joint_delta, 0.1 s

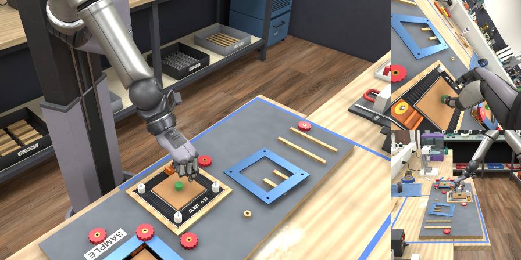R joints 154 30 -21 116 35 11 -51, 461 -373 76, 0 0 -100, 92 -40 0, 16, tips 12 18 104, 12 57 106, 6 37 56, -8 35 50. Torso joints 778. Camera 690 -921 660, -28 74 -61, 94 35 0

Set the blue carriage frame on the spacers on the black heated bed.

R469427538490549490530498t500501500i500501500m500499503r500499504
